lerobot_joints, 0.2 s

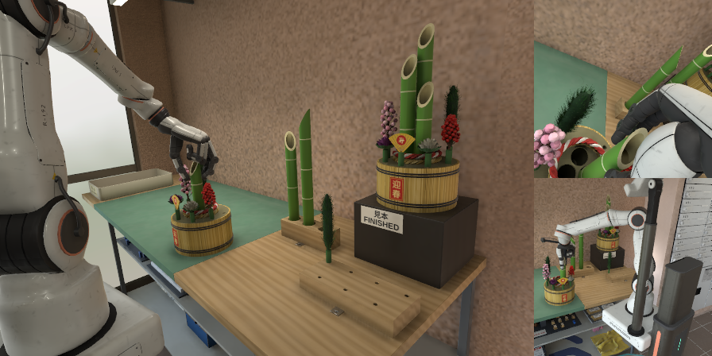R joints -37 4 109 -61 70 72, 554 219 251, 2 1 -100, 82 -57 1, 35, tips 21 38 176, 34 94 178, 7 95 178, -14 61 81, -31 59 73. Torso joints 496. Base. Camera -79 -586 461, 76 61 -23, 61 -79 -7
{"j1.pos": -36.7, "j2.pos": 4.1, "j3.pos": 109.1, "j4.pos": -60.7, "j5.pos": 70.0, "j6.pos": 71.8, "grip.pos": 26, "thumb_x.pos": 20.9, "thumb_y.pos": 38.0, "thumb_z.pos": 176.2, "index_x.pos": 34.1, "index_y.pos": 94.2, "index_z.pos": 178.1, "middle_x.pos": 7.2, "middle_y.pos": 95.1, "middle_z.pos": 178.2, "ring_x.pos": -13.9, "ring_y.pos": 60.6, "ring_z.pos": 80.7, "little_x.pos": -31.4, "little_y.pos": 58.8, "little_z.pos": 73.4, "t1.pos": 496.3, "forward.pos": 0.0, "left.pos": 0.0, "turn_left.pos": 0.0}

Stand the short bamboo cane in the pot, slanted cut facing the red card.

{"j1.pos": -36.6, "j2.pos": 4.1, "j3.pos": 109.1, "j4.pos": -60.6, "j5.pos": 70.0, "j6.pos": 71.8, "grip.pos": 36, "thumb_x.pos": 20.9, "thumb_y.pos": 31.7, "thumb_z.pos": 176.1, "index_x.pos": 34.1, "index_y.pos": 100.9, "index_z.pos": 178.1, "middle_x.pos": 8.2, "middle_y.pos": 100.8, "middle_z.pos": 178.2, "ring_x.pos": -13.9, "ring_y.pos": 57.7, "ring_z.pos": 86.8, "little_x.pos": -30.3, "little_y.pos": 56.4, "little_z.pos": 79.0, "t1.pos": 496.3, "forward.pos": 0.0, "left.pos": 0.0, "turn_left.pos": 0.0}
